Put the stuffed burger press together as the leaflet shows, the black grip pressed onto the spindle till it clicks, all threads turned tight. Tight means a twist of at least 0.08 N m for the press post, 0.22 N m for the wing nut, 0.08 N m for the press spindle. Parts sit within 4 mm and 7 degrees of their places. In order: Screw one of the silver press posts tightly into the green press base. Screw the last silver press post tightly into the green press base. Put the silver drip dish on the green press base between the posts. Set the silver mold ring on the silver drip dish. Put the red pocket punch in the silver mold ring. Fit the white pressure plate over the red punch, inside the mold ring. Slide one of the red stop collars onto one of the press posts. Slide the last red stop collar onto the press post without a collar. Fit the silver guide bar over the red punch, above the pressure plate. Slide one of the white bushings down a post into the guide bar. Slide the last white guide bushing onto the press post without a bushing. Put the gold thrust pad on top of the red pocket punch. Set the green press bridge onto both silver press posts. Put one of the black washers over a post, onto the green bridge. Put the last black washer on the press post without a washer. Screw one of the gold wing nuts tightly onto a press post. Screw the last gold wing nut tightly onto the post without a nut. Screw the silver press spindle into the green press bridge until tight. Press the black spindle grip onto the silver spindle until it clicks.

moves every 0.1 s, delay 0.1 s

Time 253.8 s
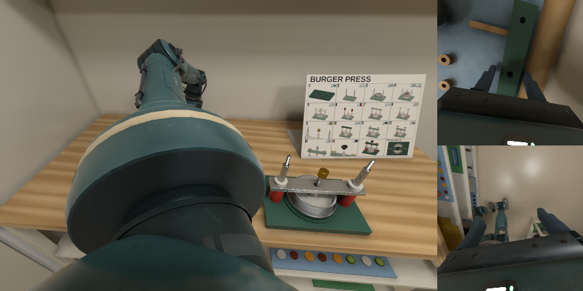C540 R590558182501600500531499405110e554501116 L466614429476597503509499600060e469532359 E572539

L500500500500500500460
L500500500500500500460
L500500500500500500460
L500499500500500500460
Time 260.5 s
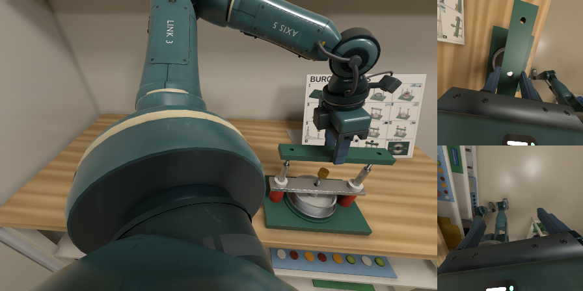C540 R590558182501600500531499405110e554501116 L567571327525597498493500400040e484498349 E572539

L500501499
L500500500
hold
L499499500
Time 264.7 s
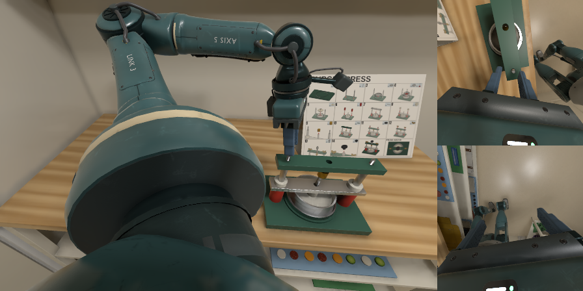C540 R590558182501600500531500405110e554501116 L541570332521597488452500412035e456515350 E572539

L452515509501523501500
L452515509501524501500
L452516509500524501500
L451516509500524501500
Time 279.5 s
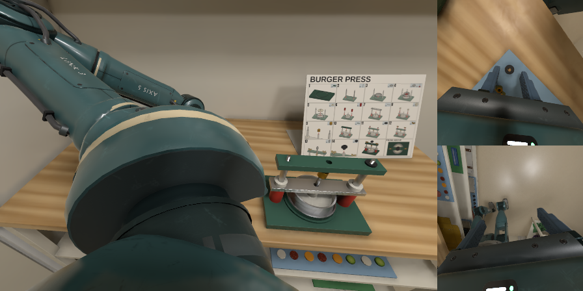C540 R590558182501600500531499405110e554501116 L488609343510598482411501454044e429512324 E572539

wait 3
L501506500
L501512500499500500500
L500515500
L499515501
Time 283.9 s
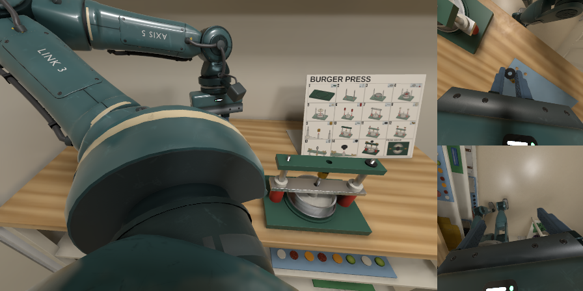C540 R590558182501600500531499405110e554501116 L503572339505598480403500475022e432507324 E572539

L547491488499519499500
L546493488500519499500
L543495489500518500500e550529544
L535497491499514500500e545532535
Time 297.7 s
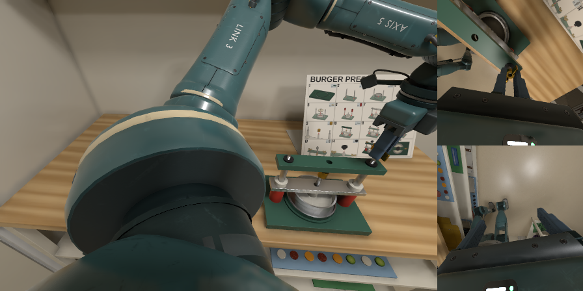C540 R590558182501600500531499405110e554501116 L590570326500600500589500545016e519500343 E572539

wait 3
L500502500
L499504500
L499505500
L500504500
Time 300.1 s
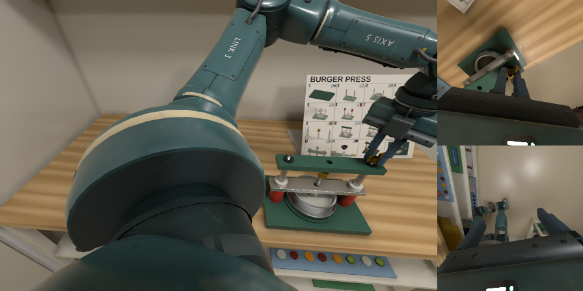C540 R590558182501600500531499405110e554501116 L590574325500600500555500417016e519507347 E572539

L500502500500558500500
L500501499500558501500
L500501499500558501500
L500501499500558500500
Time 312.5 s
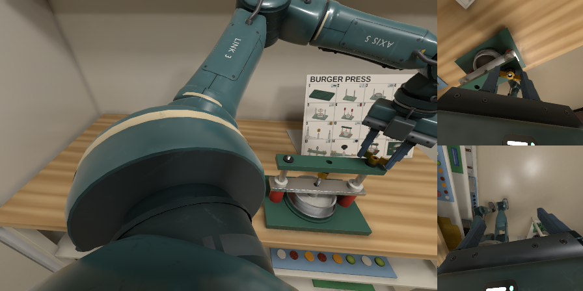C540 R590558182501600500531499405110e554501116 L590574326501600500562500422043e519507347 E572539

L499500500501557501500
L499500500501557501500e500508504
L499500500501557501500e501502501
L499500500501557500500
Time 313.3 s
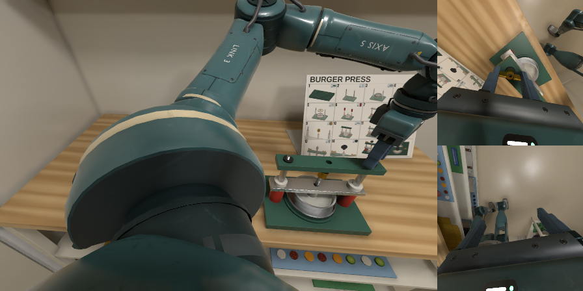C540 R590559182501600500531499405110e554501116 L590574325500600499412500452043e519511349 E572539

L499500501501557500500e499498499
L499500501501557500500
L499500501501557500500
L499500501501557500500e501498499
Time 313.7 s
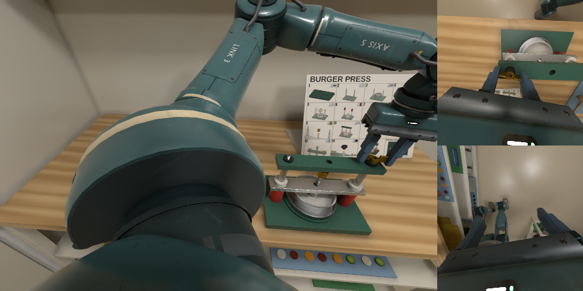C540 R590558182501600500531499405110e554501116 L590574325500600500407500536043e519511349 E572539

L500500501501557500500
L500500501500557500500
L500500501500557500500
L500500500500553500500e500508503
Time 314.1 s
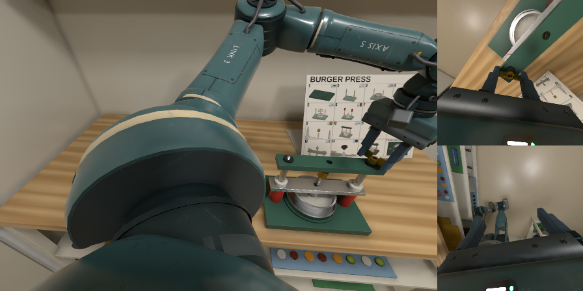C540 R590558182501600500531499405110e554501116 L590574325500600500468500595043e519511350 E572539

L500500500500533500500
hold
hold
hold
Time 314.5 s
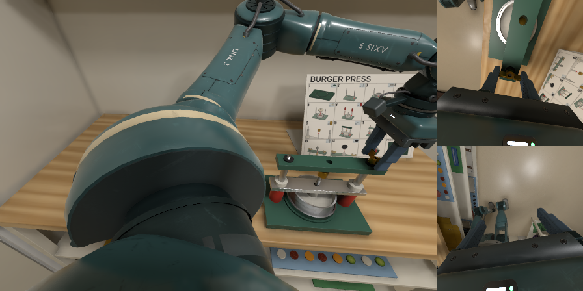C540 R590558182501600500531499405110e554501116 L590574325500600500507500600043e519513350 E572539

L500500500500500500510
L500500500500500500509
hold
hold
L500500500500487500500
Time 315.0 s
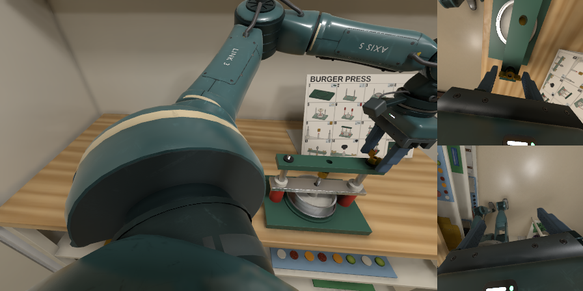C540 R590558182501600500531499405110e554501116 L590574325500600500507500600052e519513350 E572539

L500500500500464499500
L500500500500448499500
L500500500500443500500e500494498
L500500500500443500500
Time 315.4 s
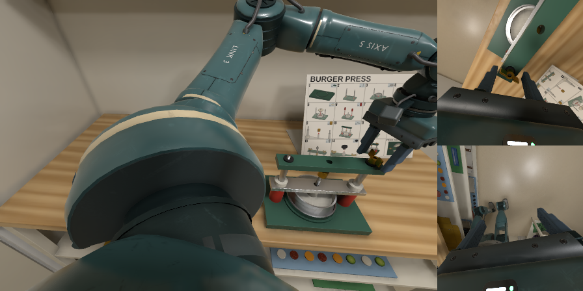C540 R590558182501600500531499405110e554501116 L590574325500600500462500592052e519511349 E572539

L500501499500444500500
L500500499500443500500
L500499500500443499500e500494496
L500500500500443499500
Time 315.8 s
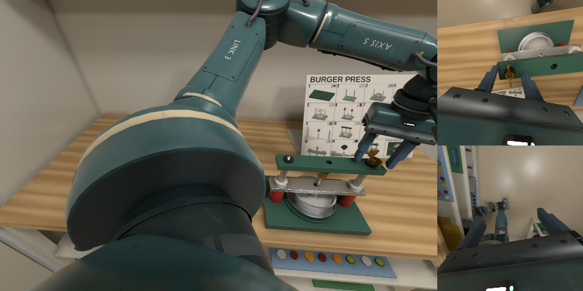C540 R590559182501600500531499405110e554501116 L590575325500600500405500531052e519508348 E572539

L500501500499443500500
L501499500500442500500
L501500500500443500500e501491494
L501500500500443499500
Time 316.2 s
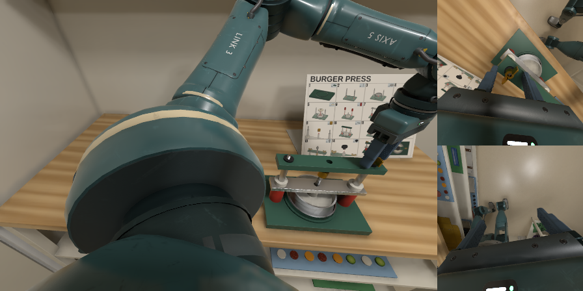C540 R590558182501600500531499405110e554501116 L590574325500600500415500447052e519503345 E572539

L500500500500443499500e500493496
L500499500500443500500e500498499
L500500501500444500500e501500500
L500501501500443500500e500500500
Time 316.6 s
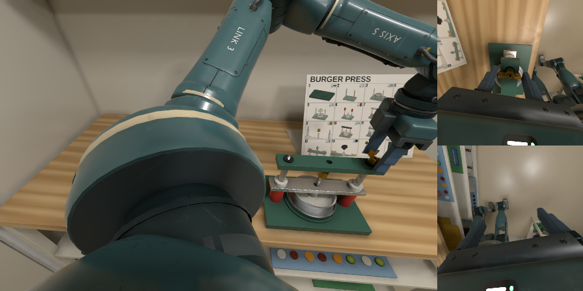C540 R590558182501600500531499405110e554501116 L590574325500600501486501401052e519501344 E572539

L500500500500444500500e500500500
L500500500500444500500e500501500
L500500500500443500500e500500500
L500500501500442500500e500500500
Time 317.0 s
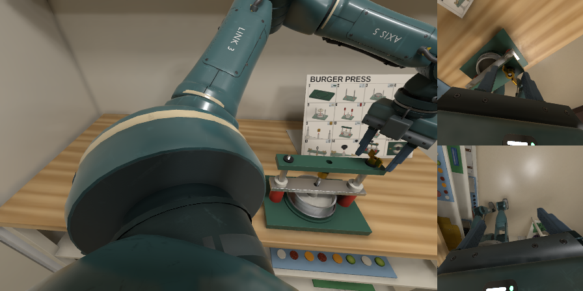C540 R590558182501600500531499405110e554501116 L590574326500600501566500425052e519501344 E572539

L500500501500443500500e500499500
L499500500500443500500e499500501
L499500500500444500500e499500500
L500501500500456500460e499503502
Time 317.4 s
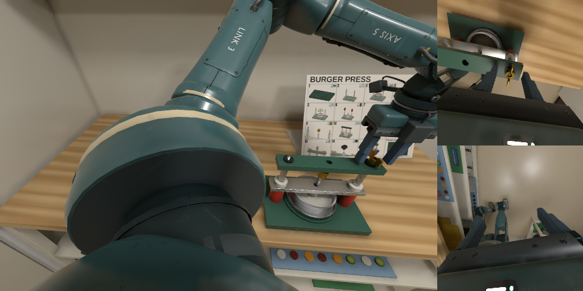C540 R590558182501600500531499405110e554501116 L590574326500600500600500503052e519501344 E572539

L500500500500479500460
L500500500500495500460
hold
hold
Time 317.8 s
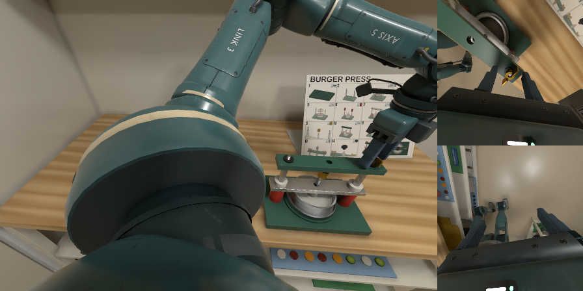C540 R590558182501600500531499405110e554501116 L590575326500600500591500542052e519502344 E572539

L500500500500500500460
L500500500500500500465
hold
hold
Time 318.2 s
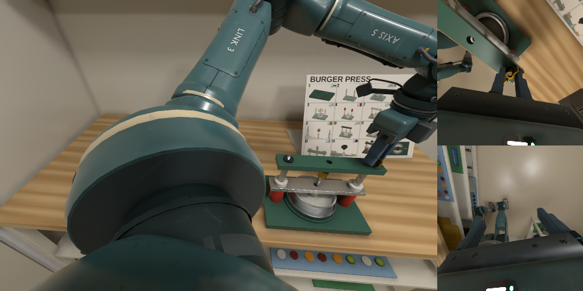C540 R590558182501600500531499405110e554501116 L590575326500600500591500542017e519502344 E572539

hold
L500500500500513500500
L500500500500536500500e499508505
L500500500500551500500
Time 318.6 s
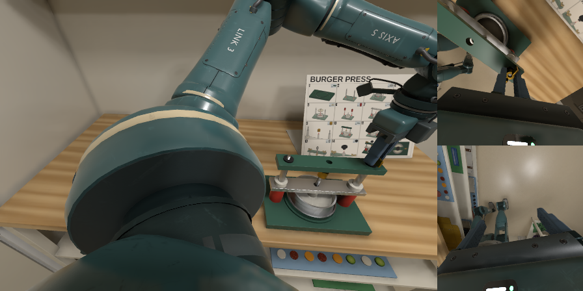C540 R590558182501600500531499405110e554501116 L590575326500600500594500534016e519502344 E572539

L500500499500556500500e500511507
L500500499500558500500
L500500499500558500500
L500500499500557500500e500510505
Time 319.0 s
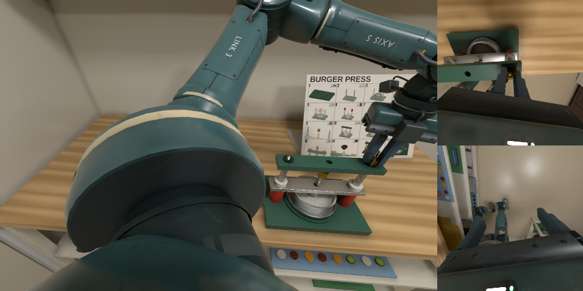C540 R590558182501600500531499405110e554501116 L590575326500600501589500455016e519506347 E572539

L499500499500557501500
L499500499500556501500
L499500499500556501500e500509504
L499500499500557501500e500504502
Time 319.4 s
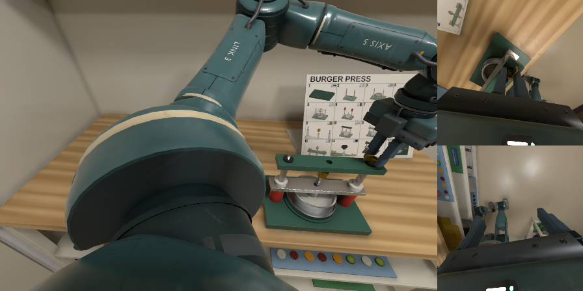C540 R590558182501600500531499405110e554501116 L590575325501600501523500403016e519509348 E572539

L499500500500557501500
L498500500500557500500
L498500500500557500500e499497499
L498500500501557501500
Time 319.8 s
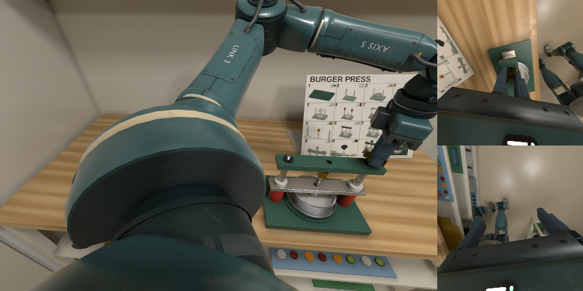C540 R590558182501600500531499405110e554501116 L590575325501600500441501419016e519511350 E572539

L499500500501557501500
L499500500500557501500e500499500
L499500501500556500500
L499500501500557500500
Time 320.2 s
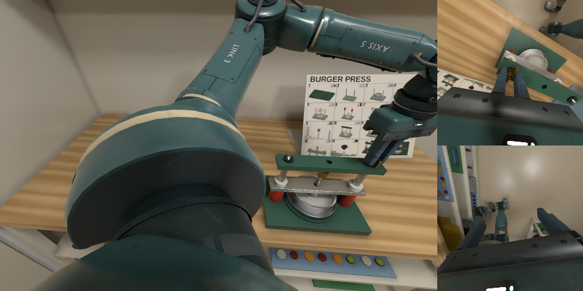C540 R590558182501600500531499405110e554501116 L590575325501600500400501494016e519511349 E572539

L499500501500557501500e500499499
L499500501500556500500
L500500501501557500500
L500500501501557500500
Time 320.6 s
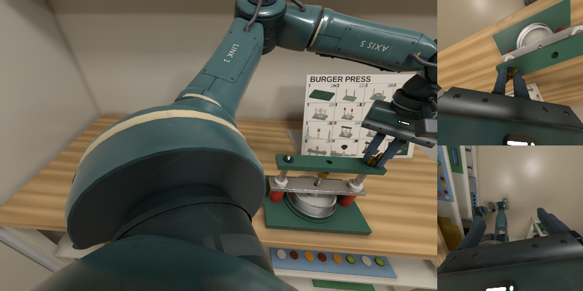C540 R590558182501600500531499405110e554501116 L590575325500600500431501572016e518511350 E572539

L500500501500558500500e501508503
L500500500500545500500
L500500500500521500500
hold
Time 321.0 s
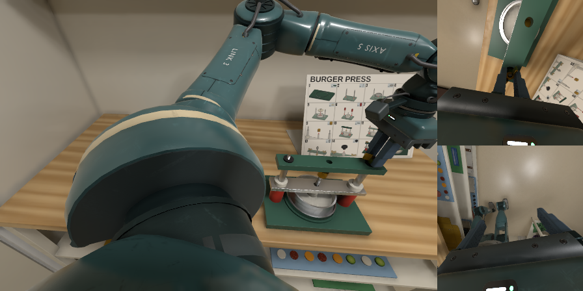C540 R590558182501600500531499405110e554501116 L590575325500600500503500600016e519513350 E572539

hold
L500500500500500500536
hold
hold
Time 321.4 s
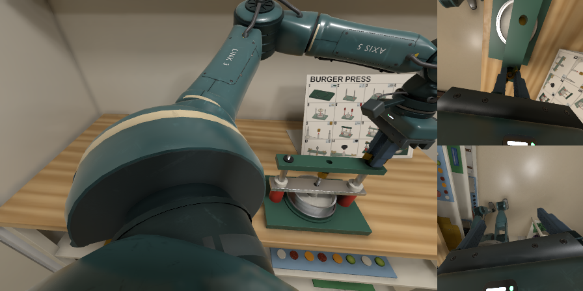C540 R590558182501600500531499405110e554501116 L590575325500600500508500600018e519513351 E572539

hold
hold
hold
L500500500500496500500
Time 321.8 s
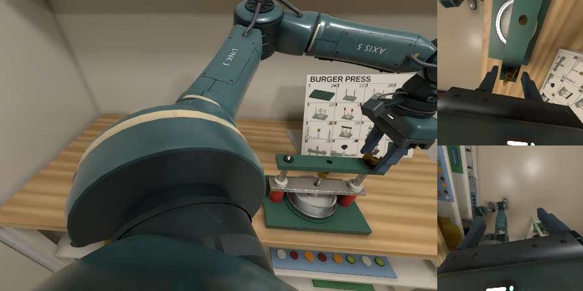C540 R590558182501600500531499405110e554501116 L590575325500600500508500600052e519513351 E572539

L500500500500477500500
L500500499500457500500e501488494
L500500499500449500500
L500499500500448500500
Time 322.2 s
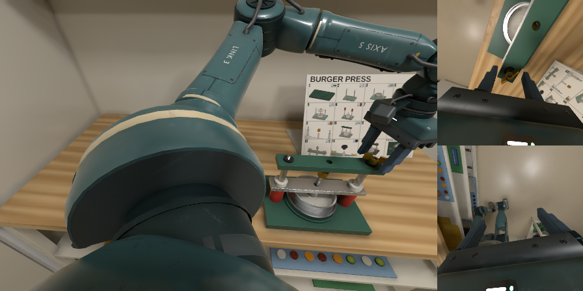C540 R590558182501600500531499405110e554501116 L590575325500600500473500596052e519511349 E572539

L500500500500447500500
L500500500500447500500
L500500499500447500500e500494497
L501500500500447500500
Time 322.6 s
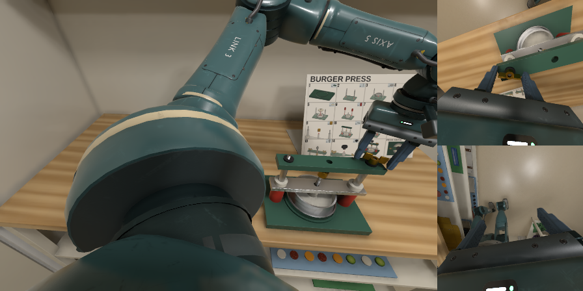C540 R590558182501600500531499405110e554501116 L590575325500600500412500547052e519506347 E572539

L500501500500447500500e500496498
L500500500500447499500
L500500500500447499500
L501499500500448500500
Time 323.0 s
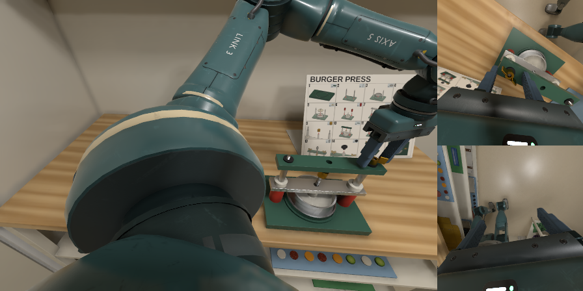C540 R590558182501600500531499405110e554501116 L590575325500600500405500468052e519504345 E572539

L501499500500447500500e501493495
L500500500500447499500e500501501
L500501501500447499500e499502501
L500500501500446500500e500502501
